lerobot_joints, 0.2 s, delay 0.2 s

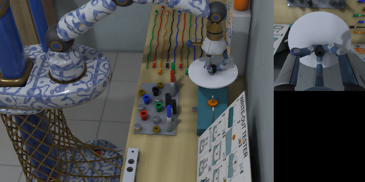R joints 4 47 0 62 0 71 -63, 647 -38 207, 0 0 -100, 51 86 0, 20, tips 0 -17 146, 16 10 147, -16 10 146. Torso joints 573. Base. Camera 544 -1331 1302, -11 72 -68, 99 8 -7
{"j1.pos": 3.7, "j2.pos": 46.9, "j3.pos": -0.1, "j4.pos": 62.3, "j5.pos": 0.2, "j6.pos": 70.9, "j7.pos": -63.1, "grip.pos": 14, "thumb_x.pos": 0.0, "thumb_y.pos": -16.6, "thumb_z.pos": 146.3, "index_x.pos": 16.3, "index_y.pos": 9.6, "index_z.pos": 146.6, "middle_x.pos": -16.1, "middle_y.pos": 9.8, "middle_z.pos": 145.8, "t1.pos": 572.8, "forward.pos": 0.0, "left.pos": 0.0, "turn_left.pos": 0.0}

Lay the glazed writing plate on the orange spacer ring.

{"j1.pos": 6.5, "j2.pos": 52.9, "j3.pos": 0.0, "j4.pos": 63.3, "j5.pos": 0.0, "j6.pos": 63.7, "j7.pos": -65.8, "grip.pos": 4, "thumb_x.pos": 0.0, "thumb_y.pos": 8.8, "thumb_z.pos": 131.5, "index_x.pos": -16.4, "index_y.pos": -7.9, "index_z.pos": 122.6, "middle_x.pos": 14.1, "middle_y.pos": -7.3, "middle_z.pos": 123.8, "t1.pos": 572.8, "forward.pos": 0.0, "left.pos": 0.0, "turn_left.pos": 0.0}
